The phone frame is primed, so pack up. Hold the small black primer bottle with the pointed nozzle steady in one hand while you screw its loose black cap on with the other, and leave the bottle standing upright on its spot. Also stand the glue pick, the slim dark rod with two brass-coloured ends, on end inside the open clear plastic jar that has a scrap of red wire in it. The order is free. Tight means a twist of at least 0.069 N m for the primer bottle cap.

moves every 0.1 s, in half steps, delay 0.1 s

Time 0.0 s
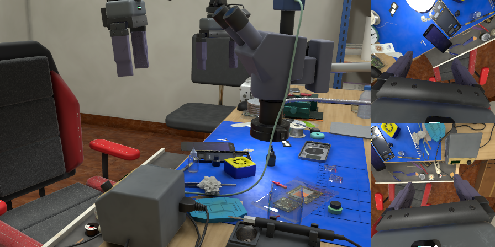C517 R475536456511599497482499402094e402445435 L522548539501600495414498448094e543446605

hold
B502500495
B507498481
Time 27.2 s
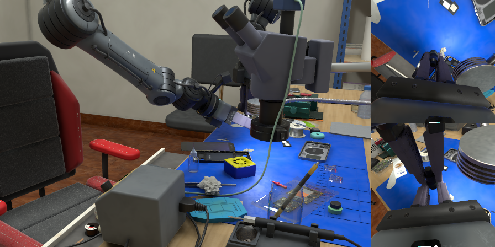C517 R545586538581545537541500409022e441513471 L544578537500600500502500400020e571474596

L500498500498604501500e508470484
L500498500498604501500
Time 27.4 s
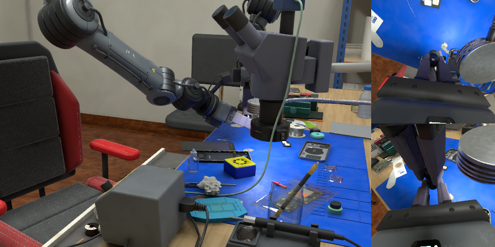C517 R545586538581545537541500409022e440513471 L544578537500600500472500404020e571470594

L502498499500604500500
L499500498500606500500
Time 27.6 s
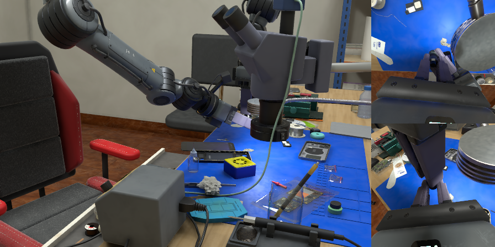C517 R545586538581545537541500409022e441513471 L544578537500600501429501430020e572468592

L499500498498606501500
L500498500498606501500e503468478
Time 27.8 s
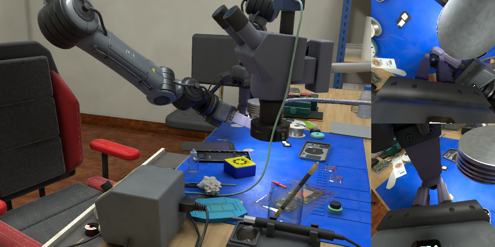C517 R545586537581545536541500409022e440513471 L544578537500600500407500463021e572465590

L500498500500602500500
L499498498500586500500
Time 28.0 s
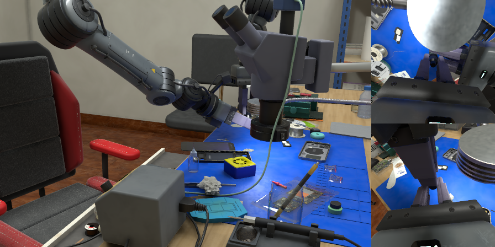C517 R546586538581545536541500409023e440513471 L544578537501600500400501502019e572461587

L498500501500568500500
L501500502500538500500e501496502
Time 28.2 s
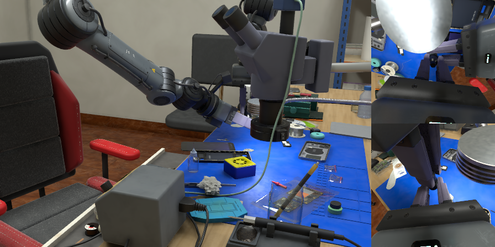C517 R545586538582545536540500408023e440513471 L544578537500600500403501523020e572460585

hold
L501500502500504500500
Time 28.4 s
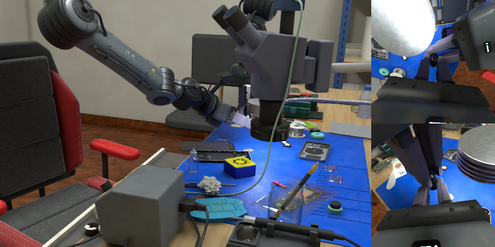C517 R545586538582545536540500409022e440513471 L544578537500600500405500532020e572460586

hold
hold
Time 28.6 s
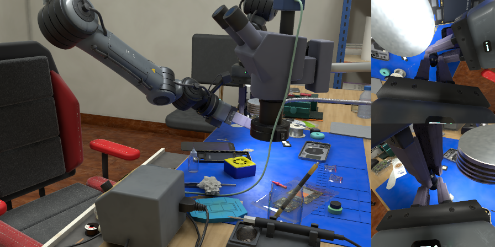C517 R545586538581545536541500409022e440513471 L544578537500600500406500533020e572460586

L502498499
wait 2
L502498499
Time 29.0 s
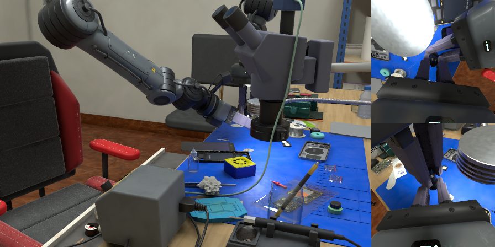C517 R546586538581545536540500409022e440513471 L544578537500600500406500533020e572460586

hold
hold
L502498499500502500510
L500498500500502500506
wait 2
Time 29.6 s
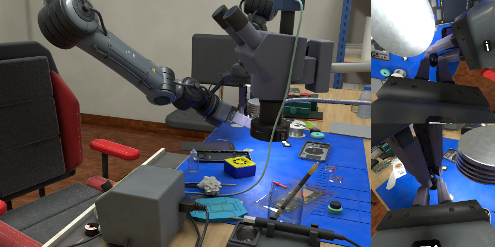C517 R546586538581545536540500409022e440513471 L544578537500600500406500533020e572460586

hold
hold
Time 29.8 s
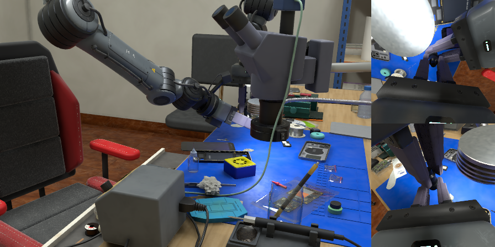C517 R545586538581545537541500409022e440513471 L544578537500600500406500534026e572460586

L500494500
L500482500
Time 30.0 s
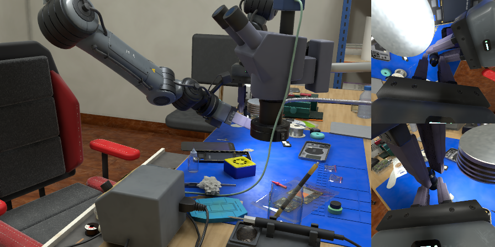C517 R545586538581545537541500409022e441513471 L544578537500600500406500534026e573459586

L500480500
hold
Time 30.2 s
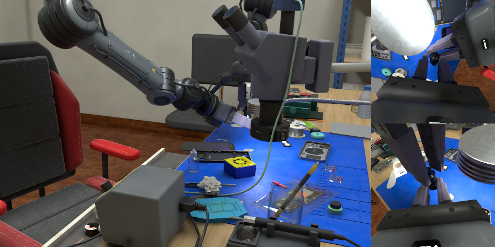C517 R545586538581545537541500409022e441513471 L544575537500600500406500534026e573458587

L500498500
L500500500500500500474
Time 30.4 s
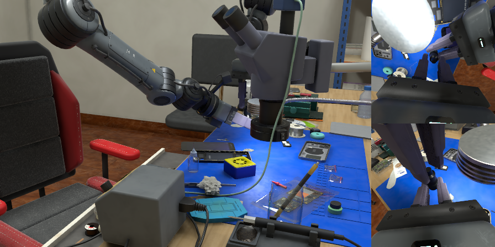C517 R545586538581545537541500409022e441513471 L544575537500600500406500534026e573458587

hold
hold
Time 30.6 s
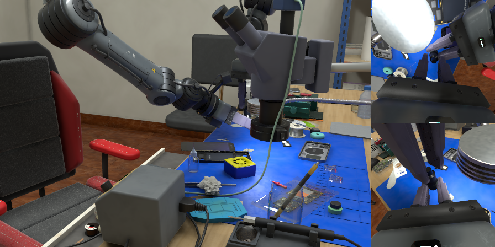C517 R545586538581545537541500409022e441513471 L544575537500600500406500534022e573458587

hold
hold
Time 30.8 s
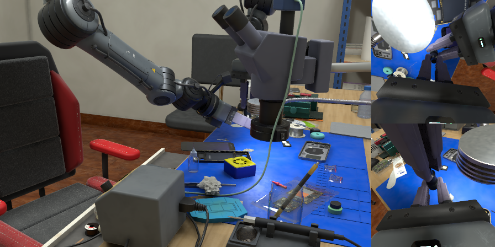C517 R546586538581546537541500409022e441513471 L544575537500600500406500534008e573458587

hold
R498500501500500500510
R498500501500500500507
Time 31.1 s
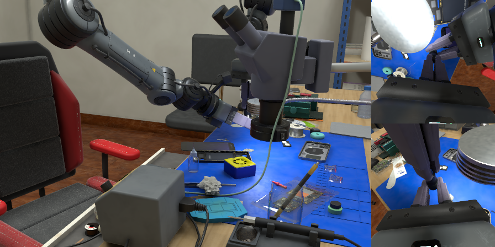C517 R546586538581546537541500409022e441513471 L544575537500600500406500534008e573458587

hold
hold
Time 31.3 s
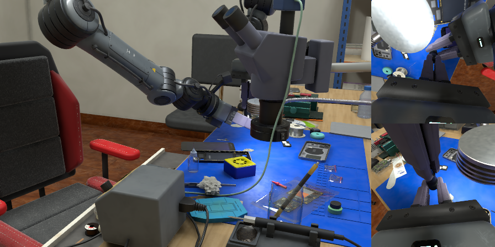C517 R545586538581546537541501409032e441513471 L545575537500600500406500534008e573458587

R499498498
R499490498
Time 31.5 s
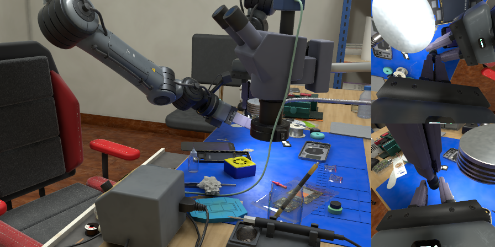C517 R545586538581546537541500409029e440513471 L545575537500600500406500534008e573458587

R502482499
R502484499
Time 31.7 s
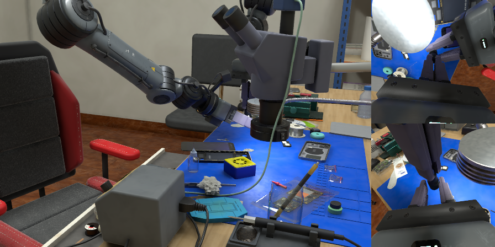C517 R545584538581546537541500409029e440512470 L544575537500600500406500534008e573458587

R502490499
R500494500
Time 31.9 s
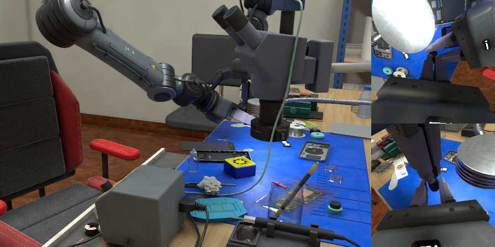C517 R545583538581546537541500409029e440512469 L544575537500600500406500534008e573458587

hold
hold
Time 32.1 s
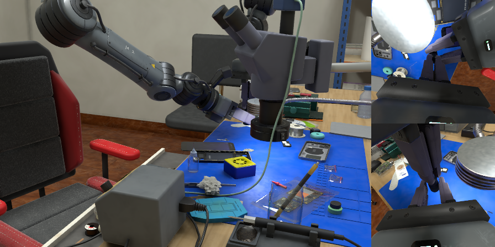C517 R545583538581546537541500409029e440512469 L544575537500600500406500534008e573458587

R500500500500500500471
hold
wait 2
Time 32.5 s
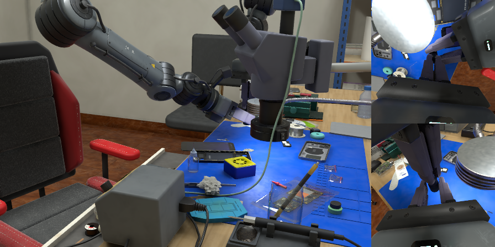C517 R545583538581546537541500409023e440512469 L544575537500600500406500534008e573458587

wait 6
R500500503 L500500500
hold
hold
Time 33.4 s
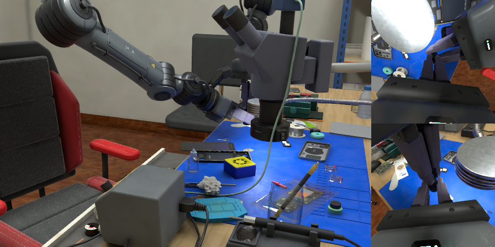C517 R545583538581546537541501409022e440512469 L544575537500600500406500534008e573458587

L499500498
hold
L499500498500500500514
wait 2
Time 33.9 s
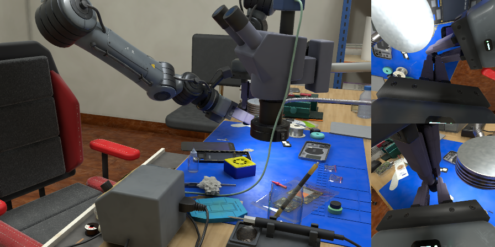C517 R545583538581546537541501409022e440512469 L544575537501600500406501534008e573458587

hold
hold
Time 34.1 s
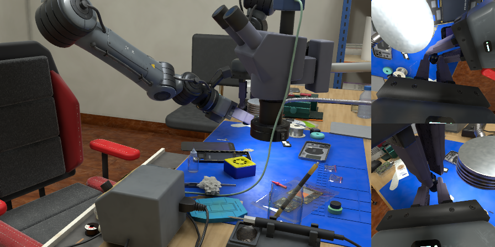C517 R545583538581546537541500409022e440512469 L544575537501600500406501534022e573458587

hold
hold
L500492500
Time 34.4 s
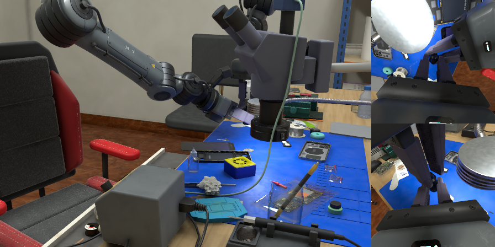C517 R545583538581546537541500409022e440512469 L544575537500600500406500534022e573458587

L501480502
L500468503497500500500
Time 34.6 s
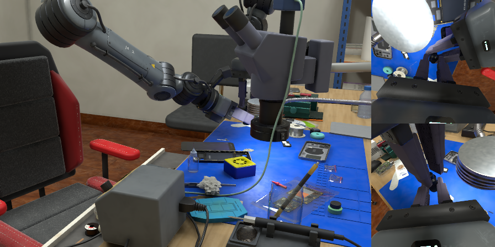C517 R545583538581546537541500409022e440512469 L544572537501600499406501534022e573456587

R500500497 L498464504493500498500
R503508485500506500500 L498468507488500494500
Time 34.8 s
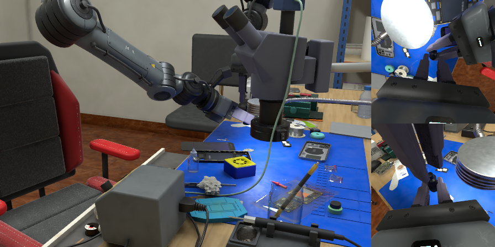C517 R545583537581546536541500409022e440512469 L544567538502600496406503534022e574454590

R510516467499512498500 L496476508486500491500
R516528448499520498500 L493484513481500489500
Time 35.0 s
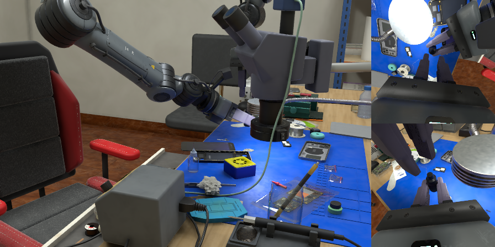C517 R546585534583545533537500407022e439513470 L544566538505600491406507534022e576453593

R523536427500528500500 L491486514476500488500
R531538416500532500500 L489482516472498486500e509512571
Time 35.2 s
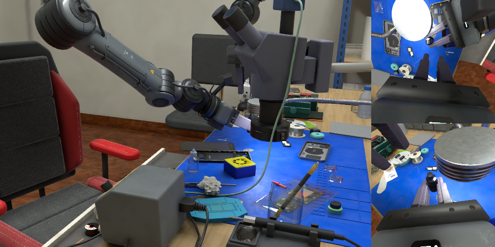C517 R549589526586545524527500404022e439514472 L543564540509598482407515533022e577453599

R539538412500532500500 L489476516472494486500e503526583
R543530424500530500500 L488470514472488486500
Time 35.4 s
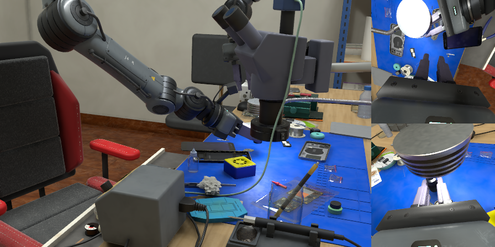C517 R553593516588545514515500401022e440516476 L541561542515595472407523528022e577455608

R543518442500528500500 L489464511475486487500
R536514462500522500500 L492464509479486489500
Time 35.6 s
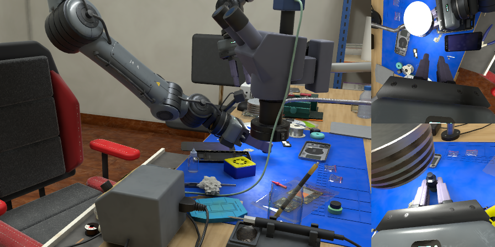C517 R559595509589545503503500400022e443517480 L540556543523590462407532519022e577457614

R529512478498514501500 L494470505481486492500
R518514491 L492478503486488495500
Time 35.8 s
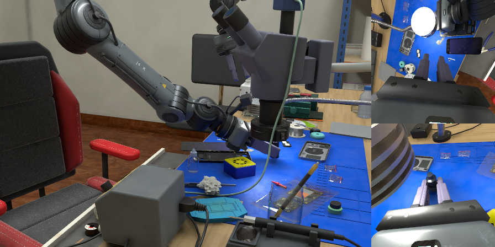C517 R562597507589545499499500400022e446517484 L539553544528587458407535512022e576457619

R510514497500502500520 L494486502492492496500
R504508499 L497492500496496498500
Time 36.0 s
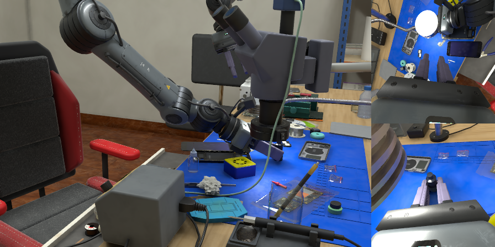C517 R563598507589545498498500400022e448517486 L539552544530585457407537509022e576458620

hold
hold
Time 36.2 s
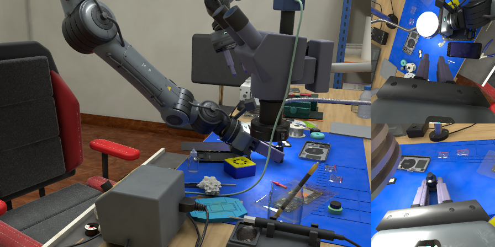C517 R563599507589545498498500400030e448517486 L539551544530585457407537508022e576458620

hold
hold
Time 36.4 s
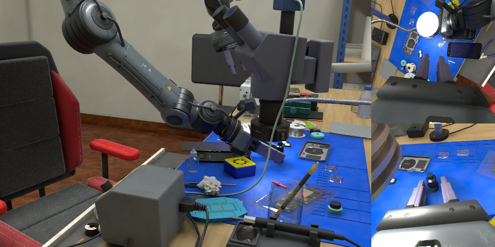C517 R563599507589545498498500400042e448517486 L539552544530585457407537508022e576458620

hold
hold
R484492499
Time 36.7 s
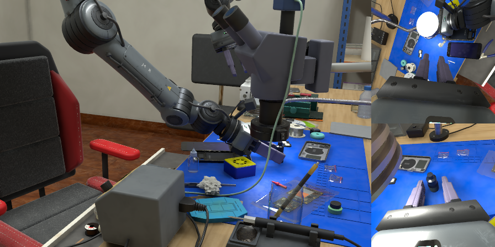C517 R563599507589545498498500400042e448517486 L539552544530585457407537508022e576458620

R467484500500500503500
R449478499500500510500
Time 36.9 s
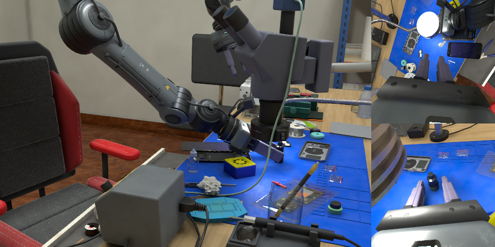C517 R559597507589546498498500400042e444517482 L539551544530585457407537508022e576458620

R442472499503500518500
R434466500507502530500
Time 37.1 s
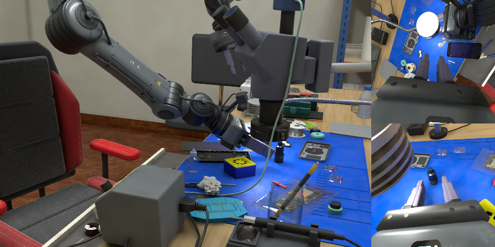C517 R552594507585552499498501400042e438516475 L539552544530585457407537508022e576458620

R430460501509502541500
R432448499504500542500
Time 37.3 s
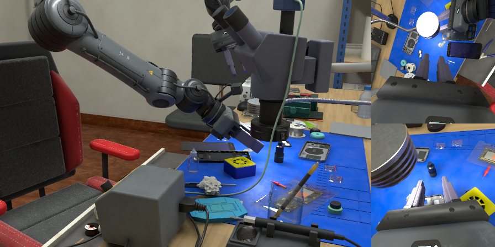C517 R543588507574567500496504400042e433513468 L539552544530585457407537508022e576458620

R438440497498498537500
R452430496495496529500
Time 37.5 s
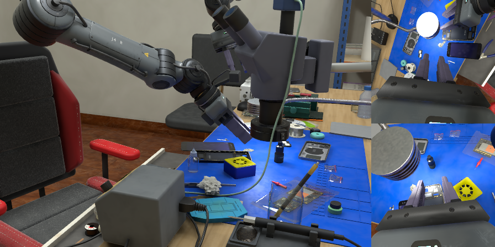C517 R537583507567574500497503400042e429509462 L539551544530585457407537508022e576458620

R469422499496496521500
R490418500495498514500
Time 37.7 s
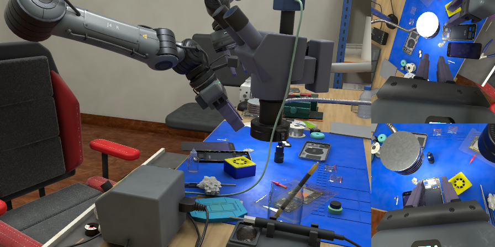C517 R533571506560580499498500400042e427507459 L539552544530585457407537508022e576458620

R502420503496500508500
R510434503
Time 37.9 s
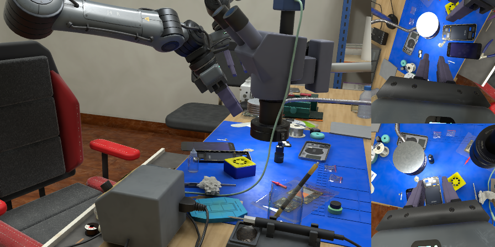C517 R534563507558581498498499400042e428507458 L539551544530585457407537508022e576458620

R510454503500502503500
R506476501
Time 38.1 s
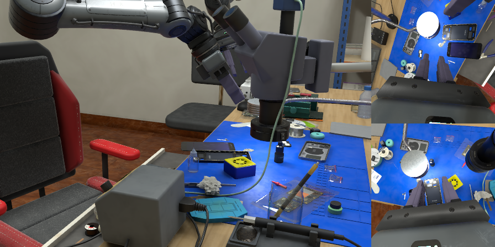C517 R535558507558582497498498400042e430507459 L539552544530585457407537508022e576458620

hold
hold
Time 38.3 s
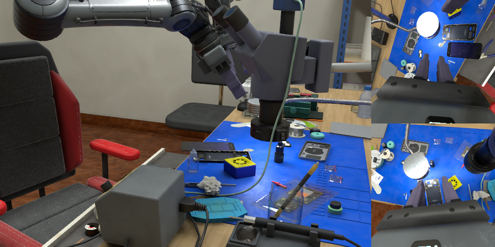C517 R535558507557582497497498400042e430508460 L539552544530585457407537508022e576458620

hold
hold
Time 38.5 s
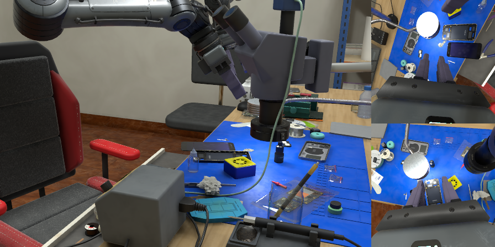C517 R535558507557582497497498400042e430508460 L539552544530585457407537508022e576458620

hold
hold
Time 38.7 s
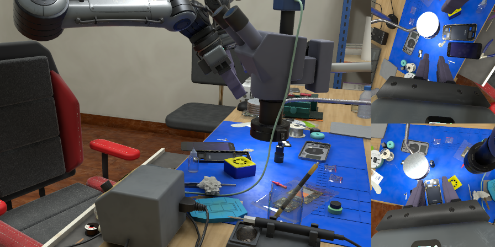C517 R535558507557582497497498400042e430508460 L539552544530585457407537508022e576458620

hold
hold
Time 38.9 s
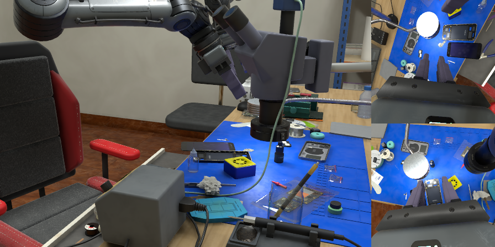C517 R535558507557582497497498400042e430508460 L539552544530585457407537508022e576458620

hold
hold
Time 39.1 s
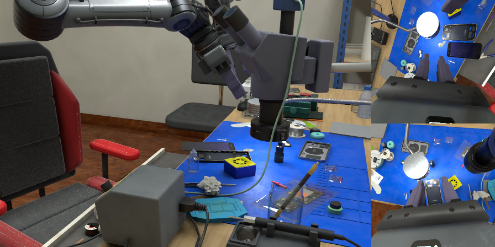C517 R535558507557582497497498400042e430508460 L539552544530585457407537508022e576458620

done
